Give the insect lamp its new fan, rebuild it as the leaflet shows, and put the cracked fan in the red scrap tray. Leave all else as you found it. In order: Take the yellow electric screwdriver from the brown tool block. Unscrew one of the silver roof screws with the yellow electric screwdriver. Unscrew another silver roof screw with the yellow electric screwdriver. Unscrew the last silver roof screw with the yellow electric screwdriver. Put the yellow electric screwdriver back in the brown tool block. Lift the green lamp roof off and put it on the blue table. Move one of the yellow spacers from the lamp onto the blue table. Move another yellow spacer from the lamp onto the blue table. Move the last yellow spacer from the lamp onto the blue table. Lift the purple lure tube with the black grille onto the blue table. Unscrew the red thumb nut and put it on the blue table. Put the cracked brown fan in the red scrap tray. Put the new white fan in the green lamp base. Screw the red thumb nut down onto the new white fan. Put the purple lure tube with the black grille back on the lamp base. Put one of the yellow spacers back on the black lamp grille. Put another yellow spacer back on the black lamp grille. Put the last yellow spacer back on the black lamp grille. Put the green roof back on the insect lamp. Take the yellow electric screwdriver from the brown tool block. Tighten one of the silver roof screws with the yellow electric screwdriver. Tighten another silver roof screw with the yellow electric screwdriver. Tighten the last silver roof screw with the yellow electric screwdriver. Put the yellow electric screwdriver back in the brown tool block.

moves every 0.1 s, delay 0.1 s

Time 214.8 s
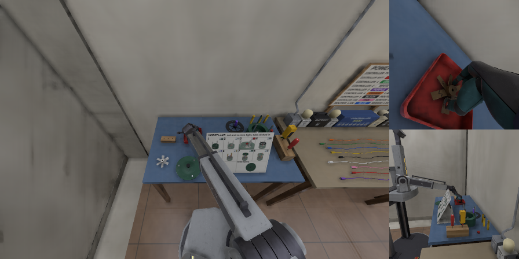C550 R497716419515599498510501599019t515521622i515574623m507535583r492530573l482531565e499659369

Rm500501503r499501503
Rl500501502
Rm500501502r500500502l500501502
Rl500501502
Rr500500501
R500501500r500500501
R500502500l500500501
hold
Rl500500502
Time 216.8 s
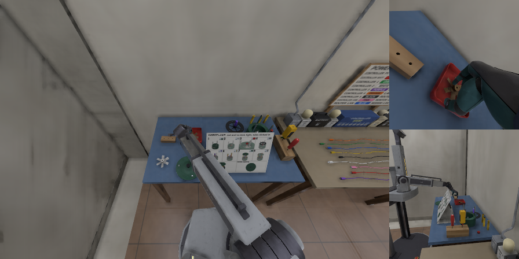C550 R480703402515599500504500600020t515521622i515574623m506536587r491532578l482533570e487648353

R466502464499496500500
R466502464499496501500
R466501464500496501500
R465501464500496501500
R465502464499496501500
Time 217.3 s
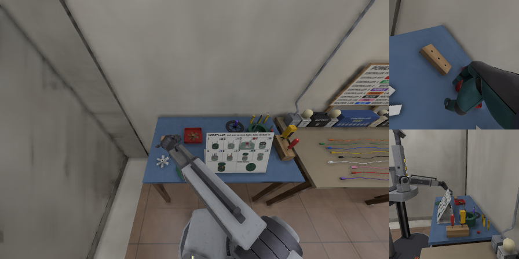C550 R463704384515599501497499600020t515521622i515574623m506536587r491532578l482533570e476648339

R466502464499496501500
R467502465499496500500
R472501469499496500500
R477501475500497501500
R485501484500498501500
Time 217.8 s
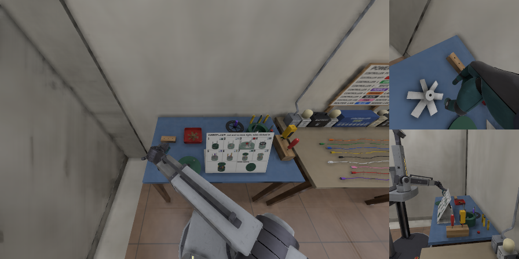C550 R446704366515599502490500600020t515521622i515574623m506536587r491532578l482533570e463648323

R491501491
hold
hold
hold
hold
R500508499
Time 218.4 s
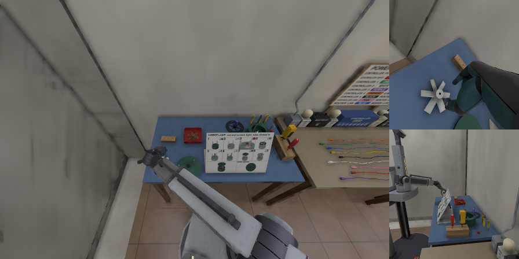C550 R442705363514599502489500599020t515521622i515574623m506536587r491532578l482533570e460649319

R499517497
R499521498
R499521499
R500519500499499500500
R501515500
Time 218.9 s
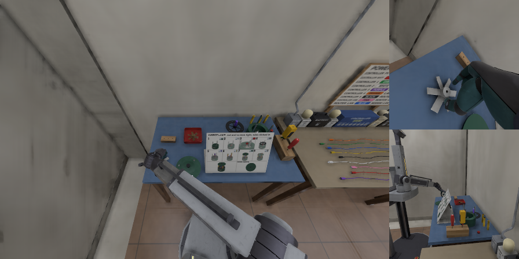C550 R441713362514599502489500599020t515521622i515574623m506536587r491532578l482533570e459655318

R501509500
hold
Ri500501500
Rt501503500i500499500
Rt501505500i500497500
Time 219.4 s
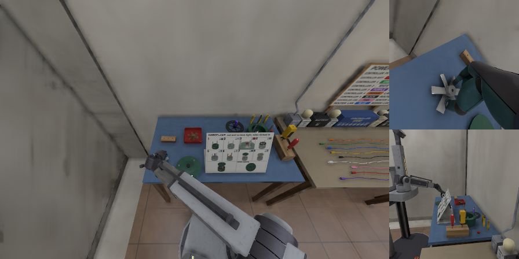C550 R441717362514599501488500599020t514521622i515574623m506536587r491532578l482533570e459659319

hold
Rt500504500i500497500
Rt500504500
Rt500504500i500498500
Rt500504500i500497500
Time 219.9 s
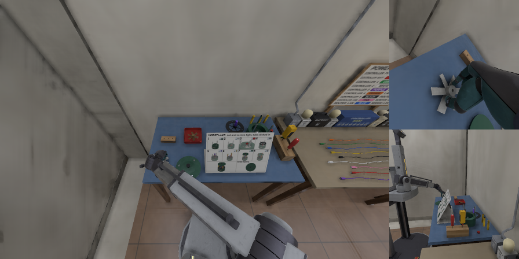C550 R441717362514599501488500599012t515527622i515570623m506536587r491532578l482533570e459659319

Rt500504500
Rt500504500i500497500
Rt500504500i500497500
Rt500505500i500497500
Rt500503499r500500499
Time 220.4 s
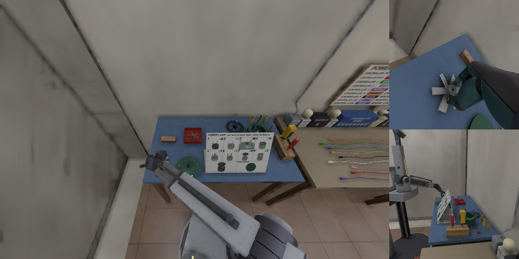C550 R441717362514599501488500599006t515531622i515567623m506536587r491532578l482533570e459659319

R501499500t501507497i501493499m500499497r500499497l501499498
R501498500t502511496i502488498m500498496r500499496l501499496
Rt501511496m500498496r500499496l502499496
Rt501512496i502487497m500498496r500499496l502500496
R501500501m500498496r500499496l502500496
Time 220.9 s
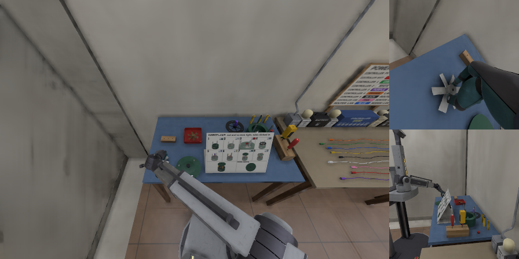C550 R441716362514599501488500599003t515533622i516566623m506535583r492531575l482532567e459658318

Rm500499496r500499496l501499496
Rm500499496r500499496l500499496
Ri501488498m500499496r500499496l500499496
Rt501511496i501490498m500499496r500499496
Rt501507498i501493499m500499496r500499496l501500498
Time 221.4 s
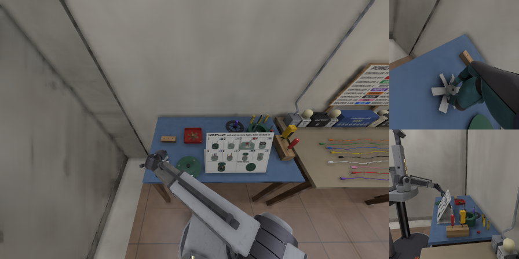C550 R441716362514599501488500599002t515533622i515566623m506532577r492529569l483530560e459658319

R501494501t501505499i501495499m500500497r500500497l500501500
R502483502m500501500l500501502
R509474508r500501500l500501503
R518468517500498500500t501506498m500501502l500500503
R525467526500496500500
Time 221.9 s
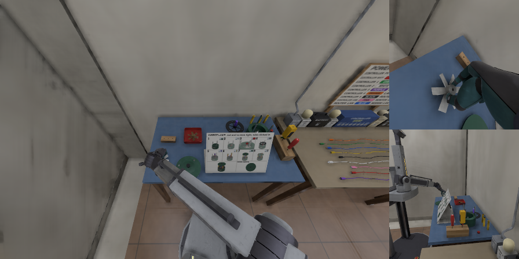C550 R444708364514599501488500599003t515532622i516566623m507533575r492529568l483531560e463650321

R529469530500495500500t501507498i501494499
R532472533500495499500t501508498i501492499l501500501
R533473534501496499500t501509497i501491498m500499498r500500497l501500500
R533474534501496499500t501510497i501489498m500499497l501500498
R533474533500495499500t501511497i501488498m500499496r500500496
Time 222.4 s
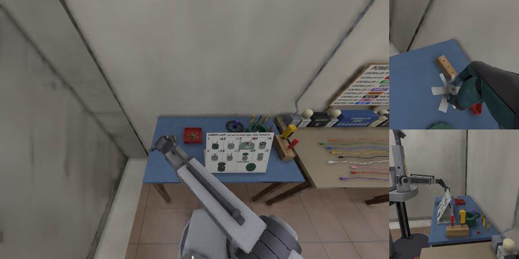C550 R460692381515599503480501598002t515533622i516566623m507533575r492529568l483531560e478637335

R533474533500495500500t501512496i501487498l501500498
R532474533500496500500m500500497r499500497
R533475534501496499500
R533475534501495499500
R533474533500495499500
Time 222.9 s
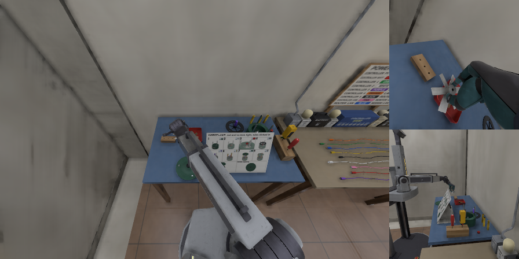C550 R475679397515599503472501596002t515532622i515565623m507532570r492529565l483531557e491627347

R532474533500496499500
R530476531500496500500
R526480526501497500500
R519485519501498499500
R512491512500498499500
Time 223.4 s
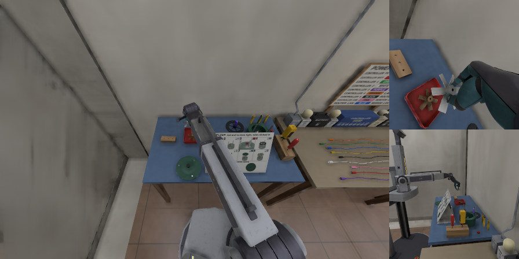C550 R491666413516599505464501593002t515532622i515565623m507533570r492529565l483531557e505617363

R507496506500499500500t501512496i501491498r500500498
R503499502t501508497i501495499m500500501l500500501
Rt501507498i501496499m500500503r500501500l500500502
Rt501506498i501494499m500500504r499501502l501500504
Rm500500504
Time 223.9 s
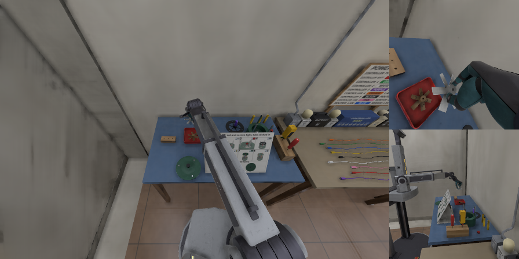C550 R494664417516599505463501593002t515533622i515567623m507533571r492529564l483531557e508614366

Rr500500502l501500503 B500499500
B502494500
B504486500
Rt500505499m500501501l501501502 B507478499
B509471499
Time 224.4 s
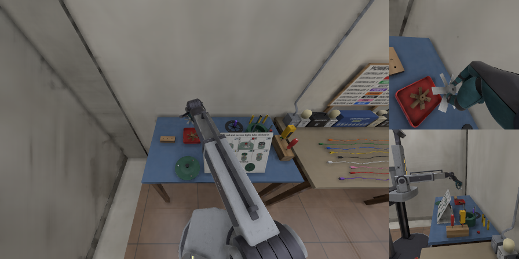C550 R497664416516599505463501593002t516533622i515567623m507533575r492529568l483530561e512614366

B511464499
B513457499
B514451499
B516446499
B518442498
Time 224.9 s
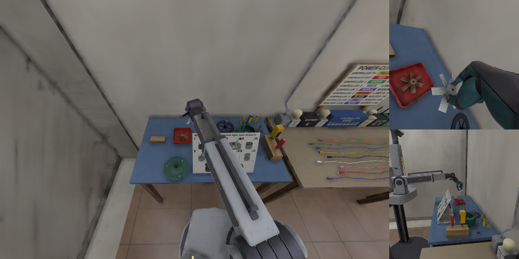C550 R501667415516599505462501593003t515532622i515566623m507533576r492530569l483531561e515618364

B519438498
B519435499
B520432499
B521431498
B521430498
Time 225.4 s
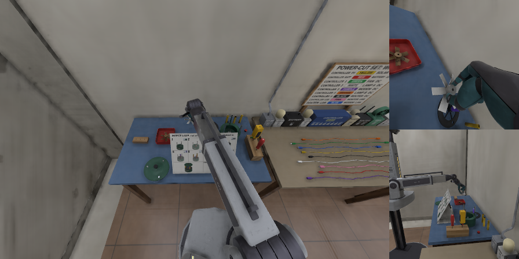C550 R502660415516599505462501593003t515532622i515566623m507533576r492530569l483531561e520611364

B521431498
B520432498
B520434499
B519437499
B518441498
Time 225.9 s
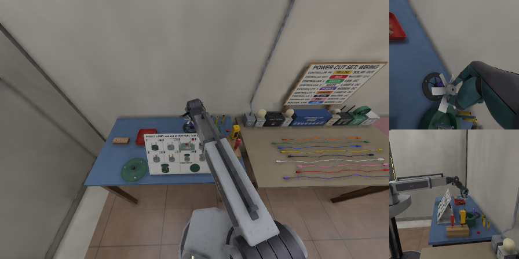C550 R502665414516599505462501593003t515532622i515566623m507533576r492530569l483531561e519616364

B516445498
B515450499
Rt501506498i500494499m500500501r499500499 B513456499
B511463499
B509469499
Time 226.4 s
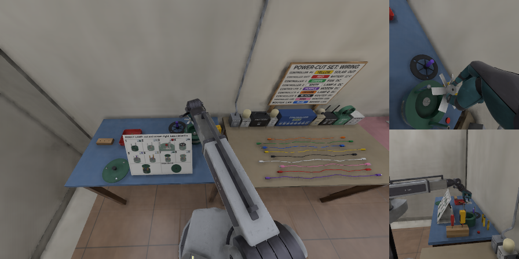C550 R496664414516599505461501592003t515532622i515566623m507533576r492530569l483531562e510615363

B507476500
B505484500
B503492500
hold
hold
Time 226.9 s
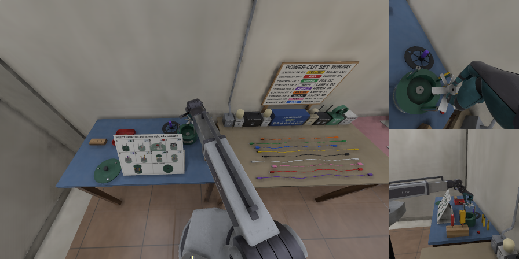C549 R494664418516599505462501593003t515533622i515567623m507533577r492530569l483531562e507615367

hold
hold
R491502501500499499500
R482507502500498497500
R481515502500498497500
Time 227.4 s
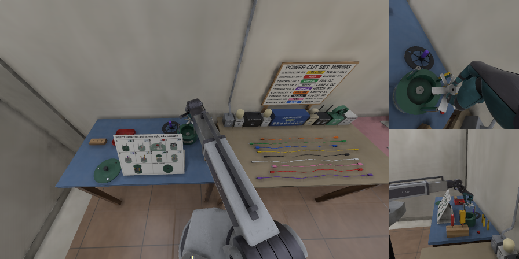C549 R492664418517598505462501592003t515532622i515567623m507533577r492530569l483531562e506615368

R486524502
R493535501500499500500
R499545500
R501547500t500507498i501493499m500500499l501500500
R501545500t500508498i501491499m500500498r500500497l501500499
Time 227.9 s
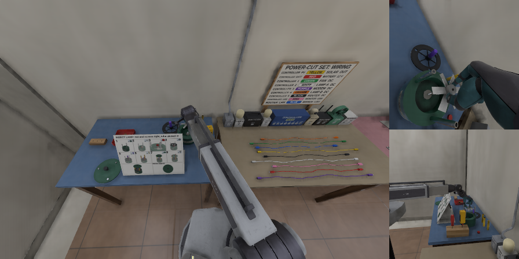C549 R486680419519598505460503592003t515532622i515567623m507533577r492530569l483531562e500628369

R501536500t501510497i502490498m500499496r500500496l501500498
R501527500t501511496i501489498m500499496l501500498
R501519500t502512496i502488498m500499496r500500496l501500498
R501513500t501508497i501492499
R500506500t501505498i501494499m500500501r500500498l501500501
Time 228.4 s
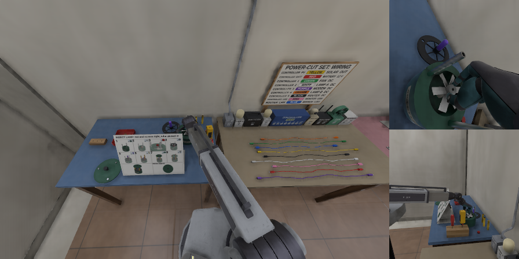C549 R486698419519598506460503592002t515533622i515566623m507532572r492529566l483531559e500643369

Ri500495499m500501503r499500501l501500503
Rm500501504r499500502
Rl501500503
hold
hold
R501507500
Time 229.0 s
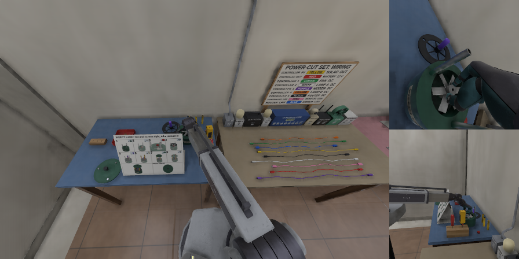C549 R486699419519598506460503592003t515532622i515566623m507533575r492529568l483531560e499644369

R501514501
R501516501
R501513501
R501507500
R501503500t500505499i500496500m500500501r499500500l500500501
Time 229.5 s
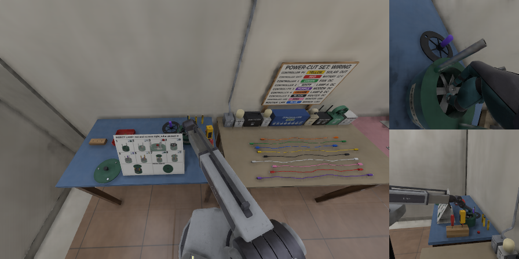C549 R486705419519598506460503592003t515532622i515566623m507533575r492529568l483530561e499649370

Rt500502500i500499500r499500500
Rt500499500i500501500m500500499r500500499l501500500
Rm500500499r501500500l501500500
Rt501498500i500501500
Ri500501500
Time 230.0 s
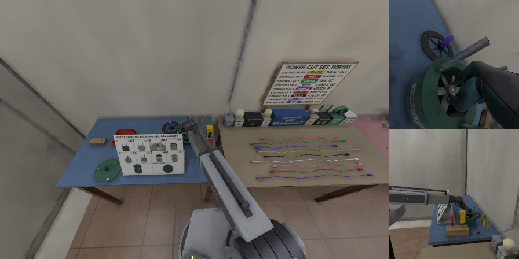C549 R486705419519598506460503592005t515531622i515567623m507533575r492529569l483530561e499649370

Rt501496500i500503500
Rt501491500i500507500m500501503r499500502l500500502
Rt500487501i500510500r499500503l500500504
Rt500488501m500501503l500500505
Rt499495500i500502500m499501503r500501503l500502506
Rt500501500i500498500m499501503r500501503l500502505
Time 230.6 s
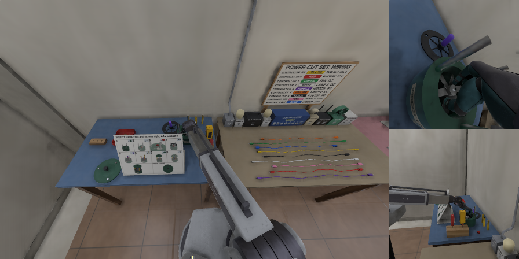C549 R486706419519598506460503592023t515518622i515577623m507534578r492529572l482530565e499650370

Rm500501503r500501503l500502504
Rm500501503r500501503
Rm500501503r500501503l500501502
Rm500501503
hold
R501498500m500500502l501500501
